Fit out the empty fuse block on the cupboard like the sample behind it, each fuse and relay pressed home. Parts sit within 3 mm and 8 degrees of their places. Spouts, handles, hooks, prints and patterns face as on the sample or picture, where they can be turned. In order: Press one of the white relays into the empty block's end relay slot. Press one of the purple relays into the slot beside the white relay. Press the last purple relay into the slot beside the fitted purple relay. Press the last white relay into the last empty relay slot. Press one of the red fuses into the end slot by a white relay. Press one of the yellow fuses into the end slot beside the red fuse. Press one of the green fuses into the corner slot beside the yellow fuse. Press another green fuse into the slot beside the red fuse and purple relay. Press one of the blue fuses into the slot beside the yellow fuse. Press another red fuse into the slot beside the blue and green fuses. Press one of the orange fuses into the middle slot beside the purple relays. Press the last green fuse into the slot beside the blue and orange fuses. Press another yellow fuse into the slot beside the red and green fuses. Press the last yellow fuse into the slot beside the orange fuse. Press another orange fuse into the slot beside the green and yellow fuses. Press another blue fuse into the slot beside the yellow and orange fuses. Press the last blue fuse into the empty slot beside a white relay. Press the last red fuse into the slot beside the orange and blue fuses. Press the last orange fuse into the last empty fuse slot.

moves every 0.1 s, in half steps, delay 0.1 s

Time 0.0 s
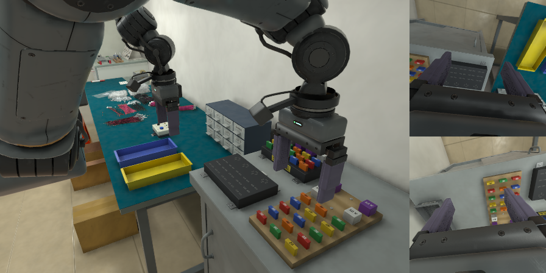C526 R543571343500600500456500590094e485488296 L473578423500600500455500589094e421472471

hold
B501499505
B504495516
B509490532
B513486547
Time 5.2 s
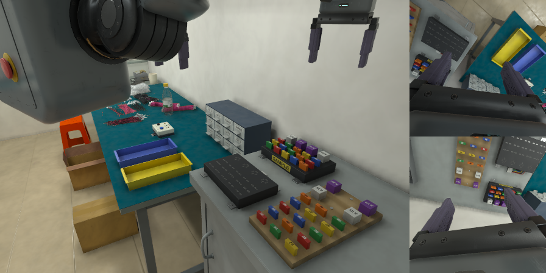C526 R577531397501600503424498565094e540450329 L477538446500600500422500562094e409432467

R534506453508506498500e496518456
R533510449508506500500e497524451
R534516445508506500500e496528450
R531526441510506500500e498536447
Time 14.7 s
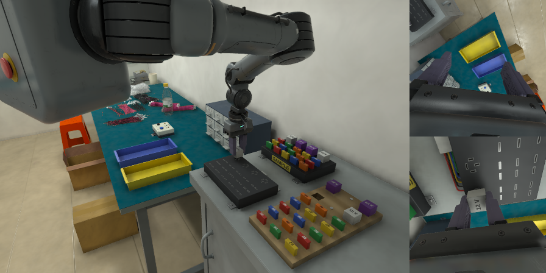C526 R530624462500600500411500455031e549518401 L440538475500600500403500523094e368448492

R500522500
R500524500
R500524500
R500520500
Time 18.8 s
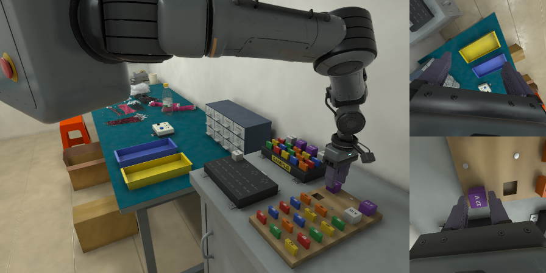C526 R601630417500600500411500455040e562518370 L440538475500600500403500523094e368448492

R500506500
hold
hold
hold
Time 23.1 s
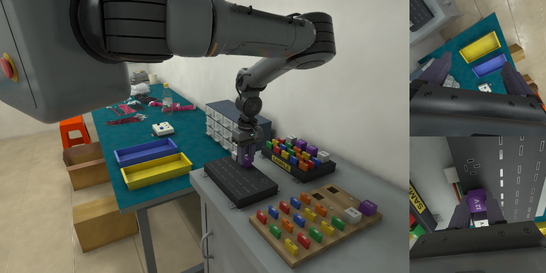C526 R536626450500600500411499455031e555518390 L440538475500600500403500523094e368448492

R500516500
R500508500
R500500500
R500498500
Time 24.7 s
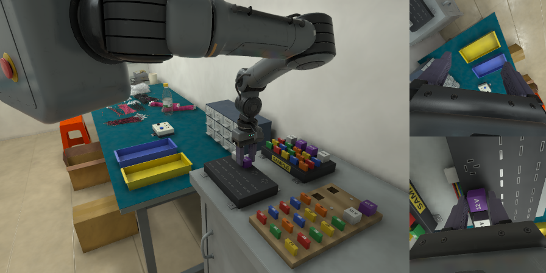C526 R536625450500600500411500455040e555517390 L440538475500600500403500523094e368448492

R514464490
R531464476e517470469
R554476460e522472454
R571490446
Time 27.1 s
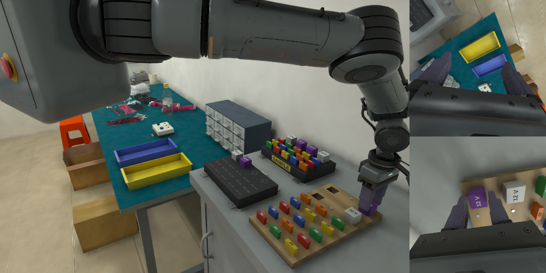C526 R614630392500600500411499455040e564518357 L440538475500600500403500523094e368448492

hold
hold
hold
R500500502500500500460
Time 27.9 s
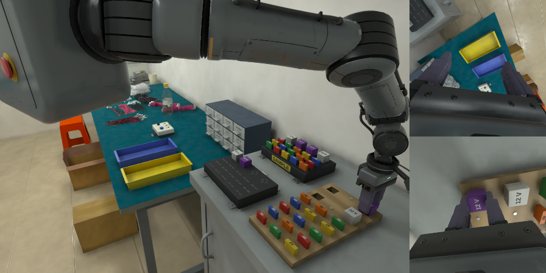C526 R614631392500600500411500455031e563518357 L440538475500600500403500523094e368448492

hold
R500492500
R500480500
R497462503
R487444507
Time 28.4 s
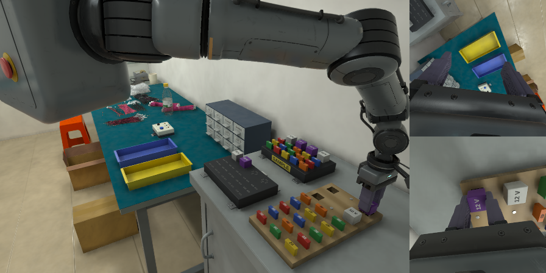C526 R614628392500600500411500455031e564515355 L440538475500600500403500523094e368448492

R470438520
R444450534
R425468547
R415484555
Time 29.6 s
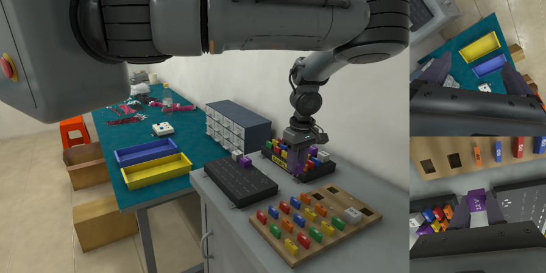C526 R565614423500600500411500455031e564509360 L440538475500600500403500523094e368448492

R412502554e492508562
R417506555
R432522543
R455536527
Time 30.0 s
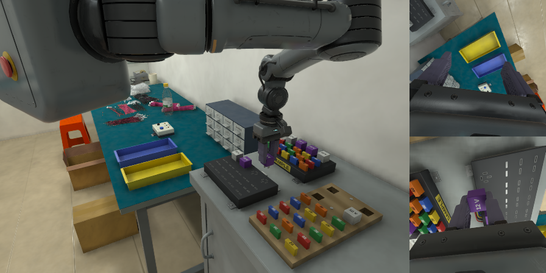C526 R546615435500600500411500455031e562512373 L440538475500600500403500523094e368448492

R479536515
R493526504
R500514500
R502506500
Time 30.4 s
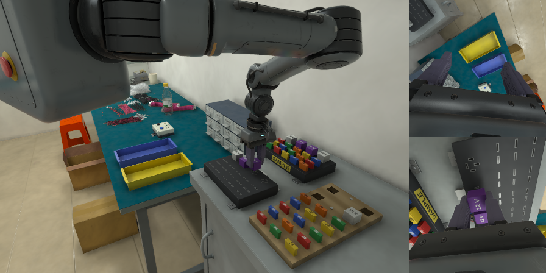C526 R542622437500600500411500455031e561516377 L440538475500600500403500523094e368448492

hold
hold
R500502500
R500504502
R499508502
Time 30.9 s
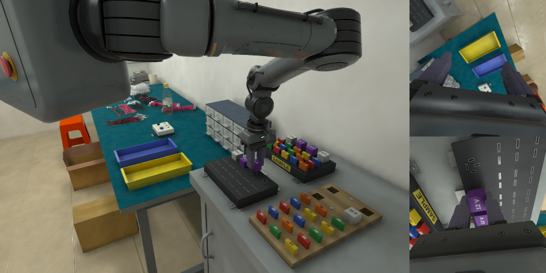C526 R542622437500600500411500455031e560516377 L440538475500600500403500523094e368448492

R500512500
R500518498
R500522500
R500524500
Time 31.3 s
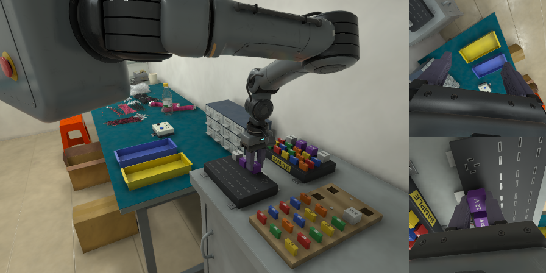C526 R542625437500600500411500455031e560518377 L440538475500600500403500523094e368448492

R500524500
R500522500
R500516500
R500508500
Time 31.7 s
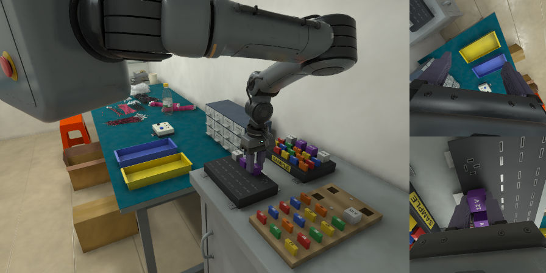C526 R542626438499600499411499455031e560519378 L440538475500600500403500523094e368448492

R500500500
R500498500
hold
hold
hold
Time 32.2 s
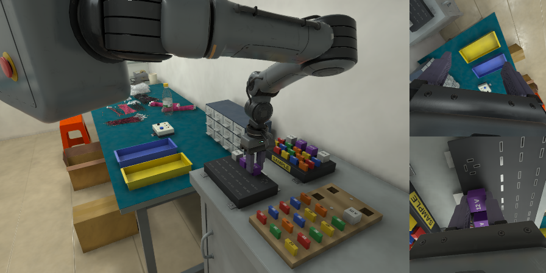C526 R542626437500600500411500455031e560519378 L440538475500600500403500523094e368448492

R500498500502500500510
R500498500502500500509
hold
hold
hold
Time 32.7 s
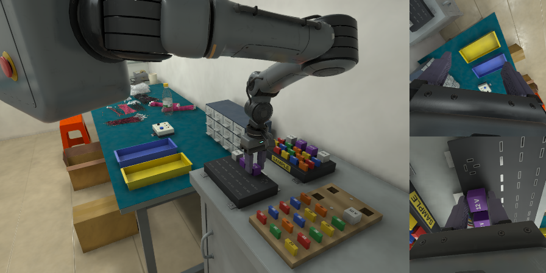C526 R542626438500600500411500455041e560519377 L440538475500600500403500523094e368448492

hold
R500494500e501492504
R500484500e502486501
R505472495e505480495
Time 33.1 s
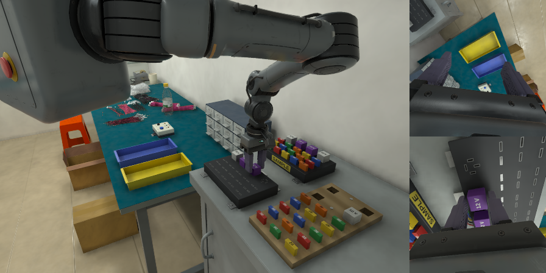C526 R542625437500600500411500455040e560517377 L440538475500600500403500523094e368448492

R516462488e509478477
R532464472e513480458
R552476451e515480441
R567492435e513486433
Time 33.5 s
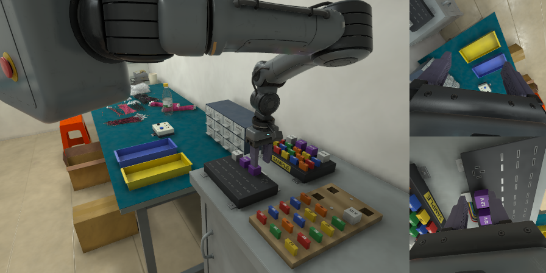C526 R549617431500600500411500455040e563512368 L440538475500600500403500523094e368448492

R574500431
R576504430
R575504428
R575504428
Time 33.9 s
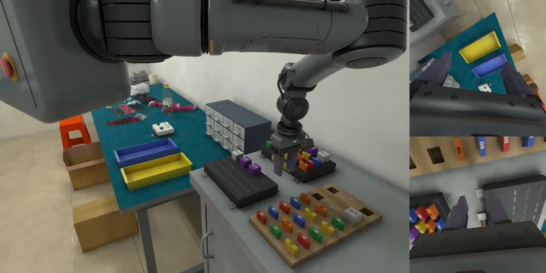C526 R565618416500600500411500455040e564511352 L440538475500600500403500523094e368448492

R576504430
R575504428e497490451
R575504428
R576504430
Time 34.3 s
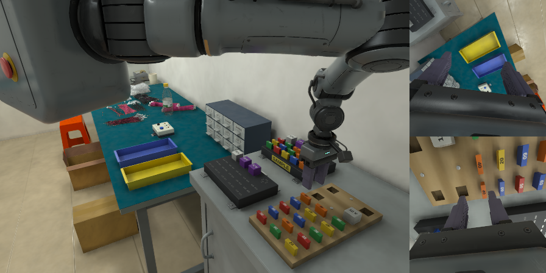C526 R582619400500600501411500455040e564509341 L440538475500600500403500523094e368448492

R574506431
R567514437
R555526448
R537538466
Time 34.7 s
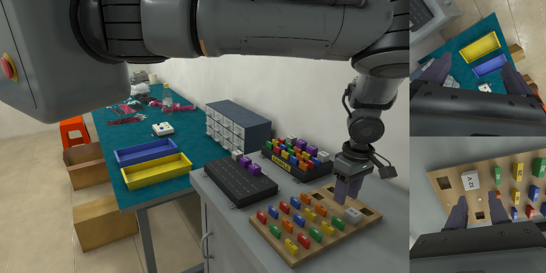C526 R597622386500600500411500455040e563511336 L440538475500600500403500523094e368448492

R517546486
R503542497
R498528500
R500514502
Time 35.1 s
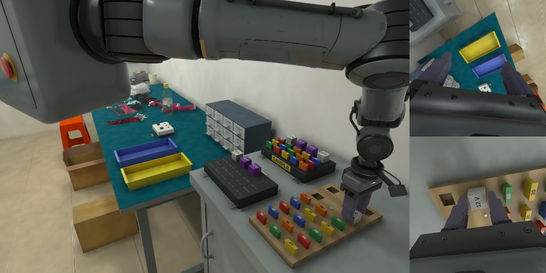C526 R599630384500600500411500455040e563515339 L440538475500600500403500523094e368448492

R500506502
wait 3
R500500500500500500460
hold
hold
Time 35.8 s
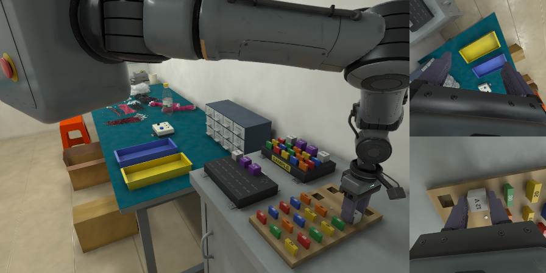C526 R599631385500600500411500455040e563515339 L440538475500600500403500523094e368448492

hold
hold
hold
R500494500
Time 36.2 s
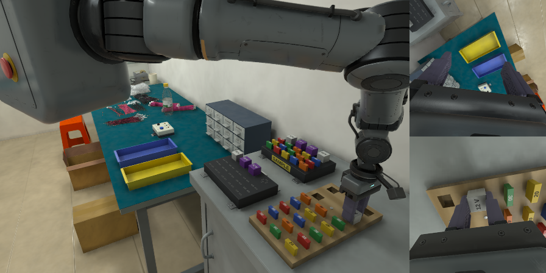C526 R599631385500600500411500455031e563515339 L440538475500600500403500523094e368448492

R500484500e501486498
R499466502
R493446506
R478440518
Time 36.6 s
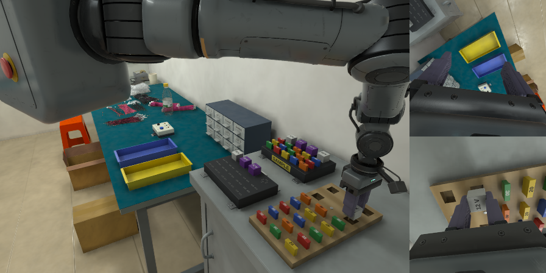C526 R598624385500600500411500455031e563511336 L440538475500600500403500523094e368448492

R457446535
R440462549
R429480556
R424492561
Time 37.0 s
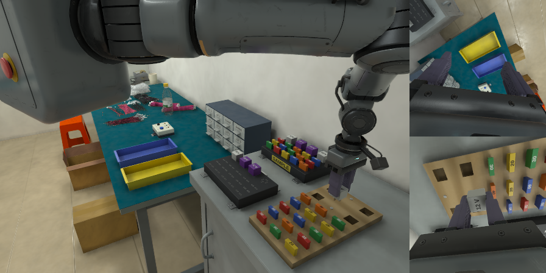C526 R586615395500600500411500455031e563509335 L440538475500600500403500523094e368448492

R423496564e507494537
R422496562
R422496562
R420496562
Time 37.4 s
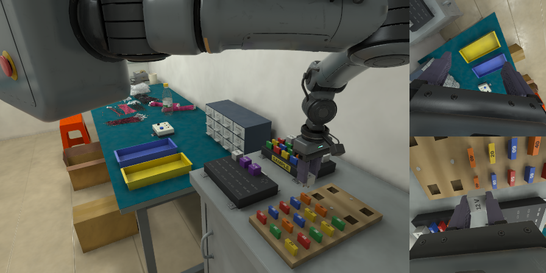C526 R569614409500600500411500455031e564509345 L440538475500600500403500523094e368448492

R422496562
R426502561e502502567
R431512556
R448522541
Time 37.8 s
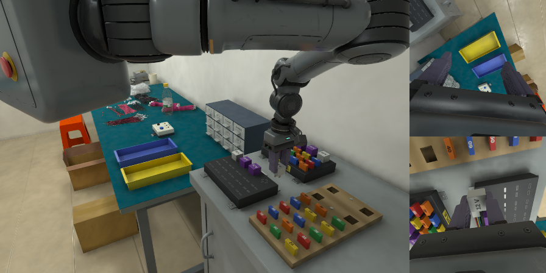C526 R553615422500600500411500455031e564510359 L440538475500600500403500523094e368448492

R467534524
R486534512
R495524505
R498512500
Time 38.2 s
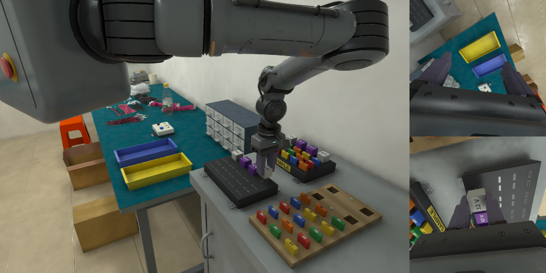C526 R548622425500600500411500455031e563514364 L440538475500600500403500523094e368448492

hold
R502500500
hold
hold
R500502500
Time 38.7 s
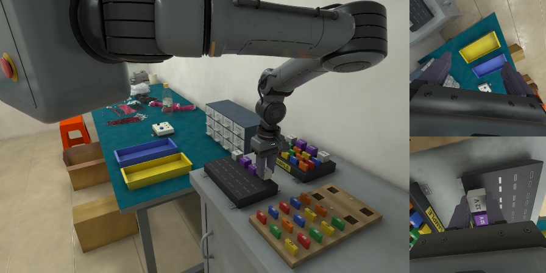C526 R548622425500600500411500455031e563514364 L440538475500600500403500523094e368448492

R500506500
R500508500
R500512500
R500518500
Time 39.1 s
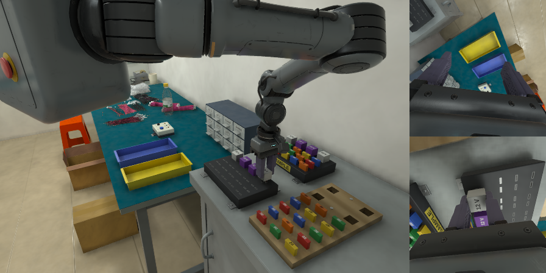C526 R548624425500600500411500455031e563515365 L440538475500600500403500523094e368448492

R500522500
R500524500
R500524500
R500520500
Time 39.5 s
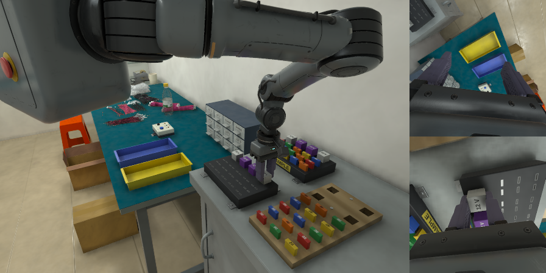C526 R548626425500600500411500455031e563517365 L440538475500600500403500523094e368448492

R500516500
R500508500
R500500500
R500498500
hold
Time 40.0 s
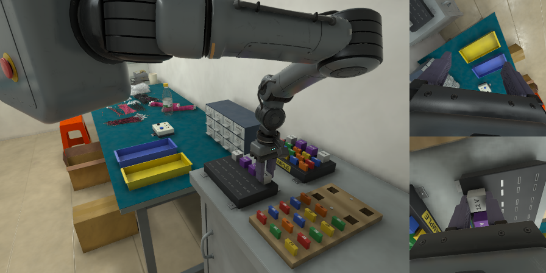C526 R548626425500600500411500455031e563517365 L440538475500600500403500523094e368448492

hold
hold
R500498502500500500510
R500498502500500500509
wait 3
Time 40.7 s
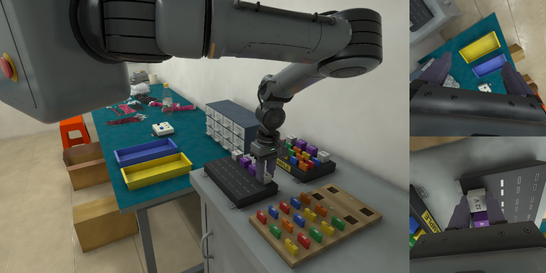C526 R548626426500600500411500455041e563517365 L440538475500600500403500523094e368448492

hold
R501494498
R501484498
R502472493
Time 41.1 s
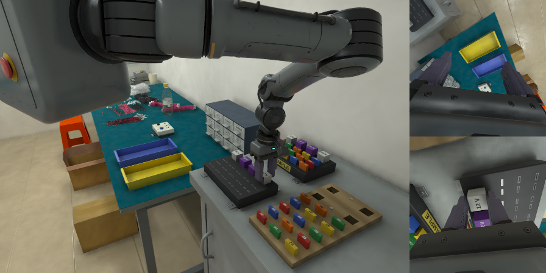C526 R548626425500600500411500455040e563516365 L440538475500600500403500523094e368448492

R504462483
R511468458e506474457
R519482432
R522496410
